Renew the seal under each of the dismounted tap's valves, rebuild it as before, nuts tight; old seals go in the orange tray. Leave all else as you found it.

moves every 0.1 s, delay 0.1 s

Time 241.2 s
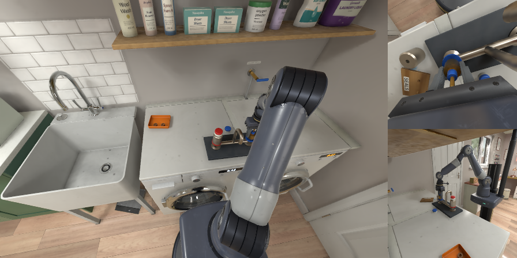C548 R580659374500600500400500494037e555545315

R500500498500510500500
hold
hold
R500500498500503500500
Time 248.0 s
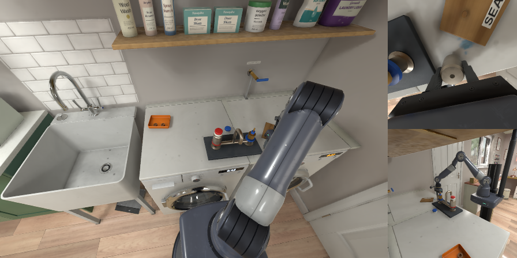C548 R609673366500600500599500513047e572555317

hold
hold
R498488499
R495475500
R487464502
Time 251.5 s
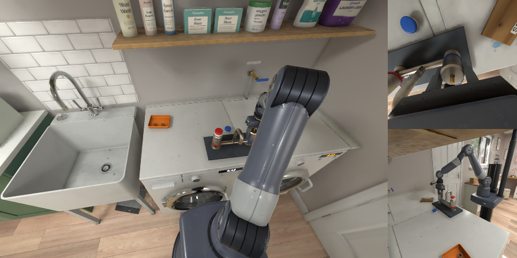C548 R581656374500600500599500513047e554543313

hold
hold
hold
R500492500
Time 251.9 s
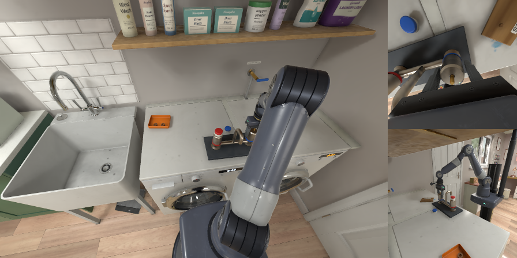C548 R581656374500600500599500513058e554544314

R500480500
R499468499
R498461500
R494466505
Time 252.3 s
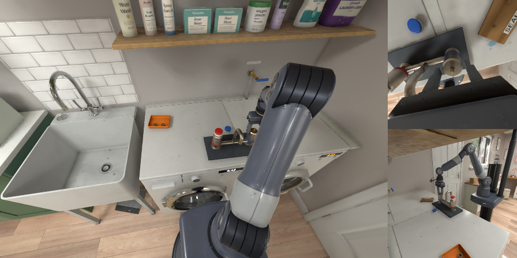C548 R580646374500600500599500513058e553541310

R488479512
R481497520
R474515528
R472529531
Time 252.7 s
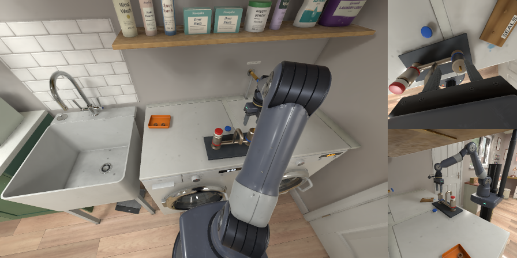C548 R574640381500600500599500513058e549539310

R473536529
R475540527
R476541525
R478538523
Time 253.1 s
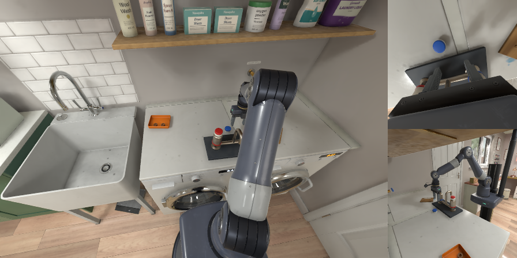C548 R563656393500600499599500513058e547549323

R481533520
R486524515
R492514508
R497506503
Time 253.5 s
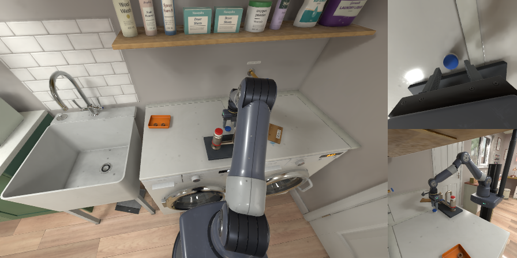C548 R555670401500600500599500513058e544560333

R499501500
hold
hold
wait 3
R500509499
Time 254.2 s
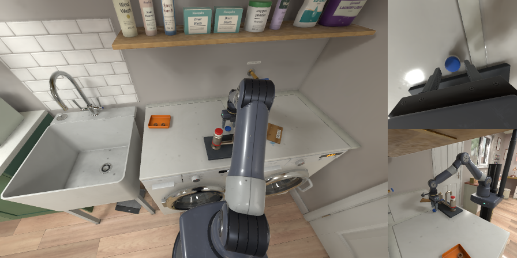C548 R555670402500600500599500513058e543562334

R500519499
R500519499
R500513499
R500506499
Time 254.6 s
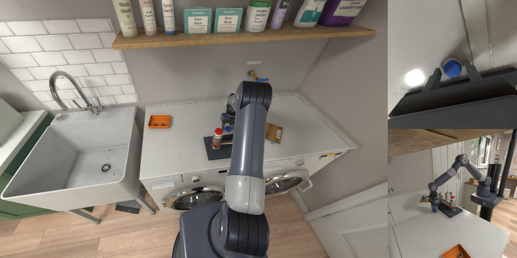C548 R555677402500600500599500513058e544565336

hold
hold
R501499499500500500471
hold
hold
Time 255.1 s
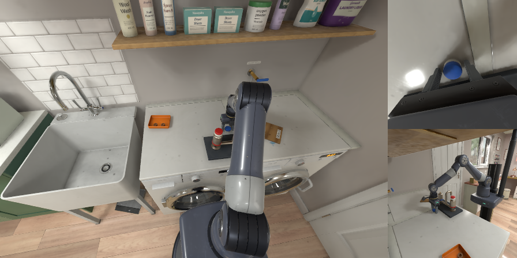C548 R555678402500600500599500513054e544566337

hold
hold
hold
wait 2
R502487497
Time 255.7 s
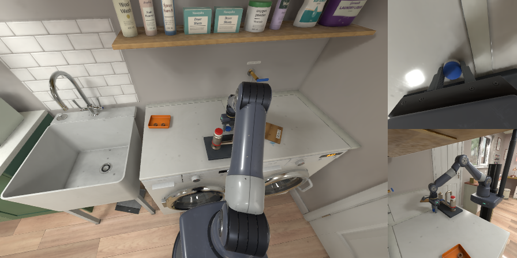C548 R555678402500600500599500513040e544566337

R504473494
R511462486
R518458480
R522455476
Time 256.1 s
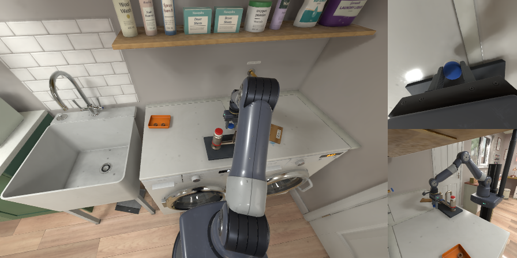C548 R558666398500600500599500513040e545559332

R522456475
R522457474
R524458473
R526463471
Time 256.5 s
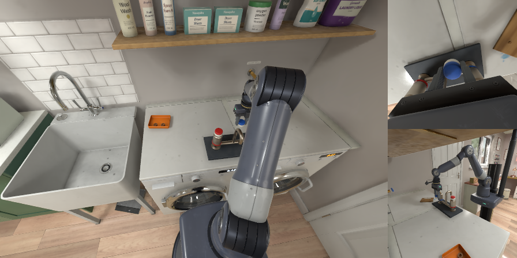C548 R568647388500600500599500513040e547546319

R527470469
R524484472
R519497479
R511505489
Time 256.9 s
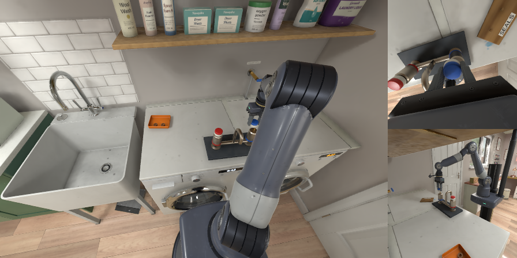C548 R579637376500600500599500513040e550538308

R504507496
R500505499
hold
hold
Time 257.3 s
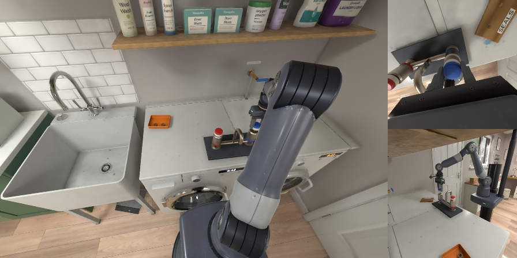C548 R581640374500600500599500513040e551538307

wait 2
R500500499
R500502499
R500504500
R500505500
R500505499
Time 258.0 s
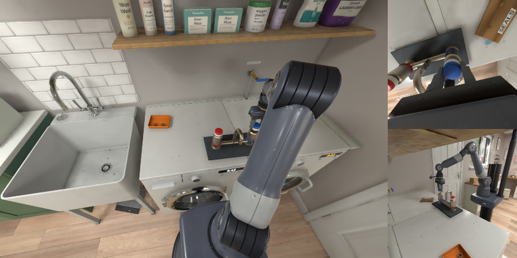C548 R581641374500600500599500513040e551539307

R500505499
R500505499
R500505499
R500505499
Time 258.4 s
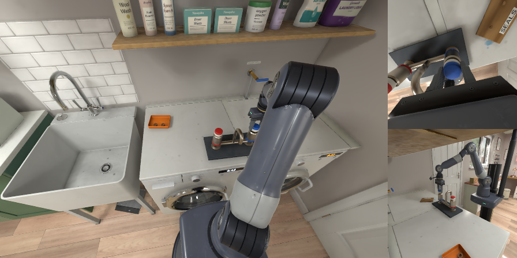C548 R581643374500600500599500513040e552539308

R500505499
R500505499
R500507499
R500509499
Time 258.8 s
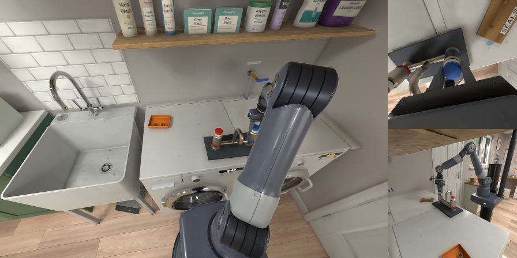C548 R581645374500600500599500513040e552540309

R500511499
R500513499
R500515499
R500518499
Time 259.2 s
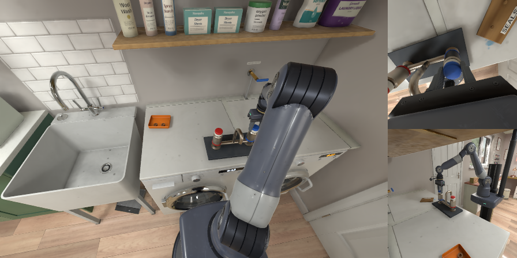C548 R581645374500600500599500513040e552540310

R500500500
hold
hold
hold
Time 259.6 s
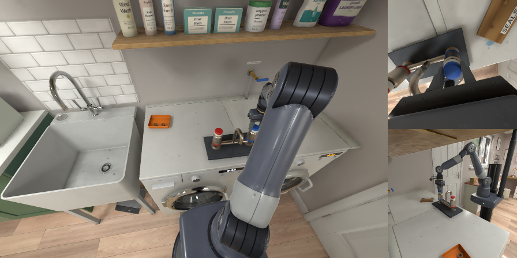C548 R581645374500600500599500513040e552540309

hold
hold
R500500499
R500499499
hold
hold
R500499499500500500511
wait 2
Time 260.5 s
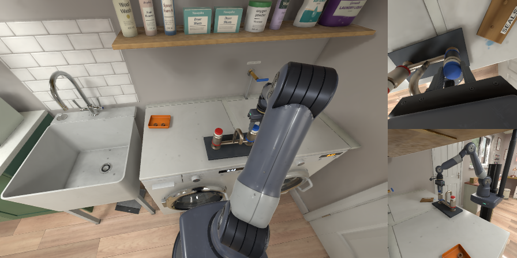C548 R581645374500600500599500513043e552540309

hold
R500494499
R499485499
R497477493
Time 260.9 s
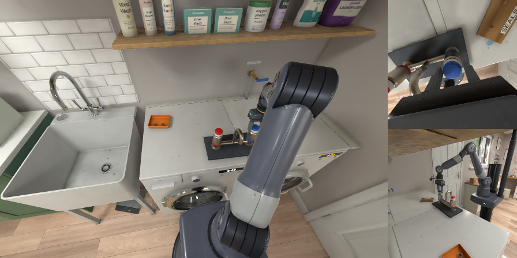C548 R581644374500600500599500513051e552539308

R493475484
R489477474
R485483465
R484487462500500500529
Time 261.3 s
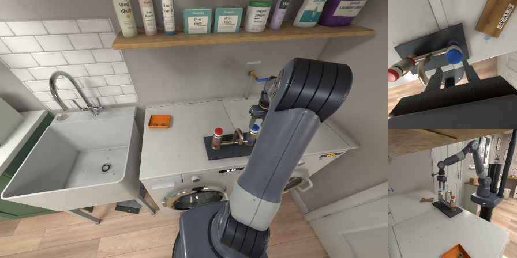C548 R578634368500600500599500513051e548534300

R485489465
R489492473
R493495482
R496497490
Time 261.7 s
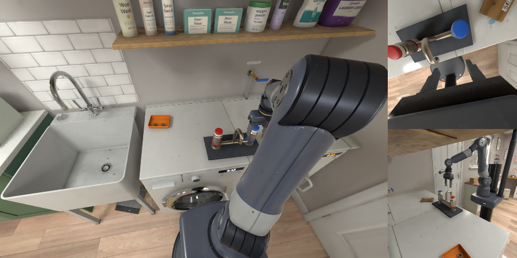C548 R572629353500600501599499513070e542528286

hold
hold
hold
hold
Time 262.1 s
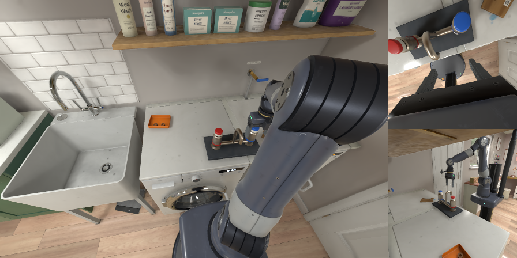C548 R570629351500600500599500513080e541527284

hold
R501501500
hold
hold
hold
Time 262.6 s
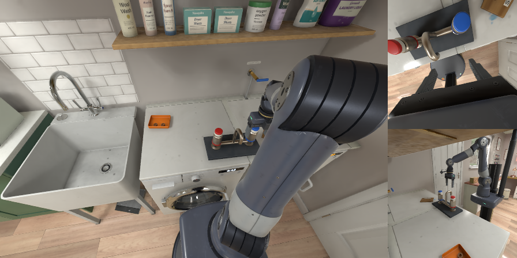C548 R571629351500600500599500513080e541527284

hold
hold
hold
hold
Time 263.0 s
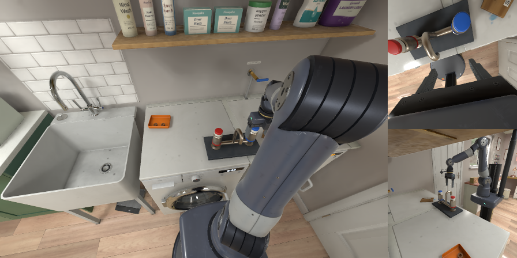C548 R571629351500600500599500513080e541527284

hold
hold
hold
hold
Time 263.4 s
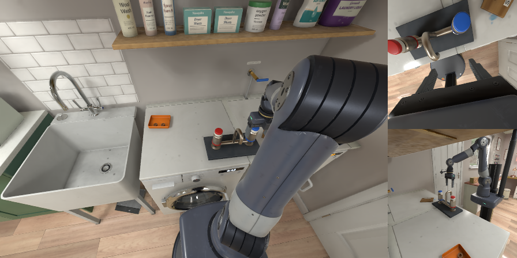C548 R571629351500600500599500513080e541527284

done
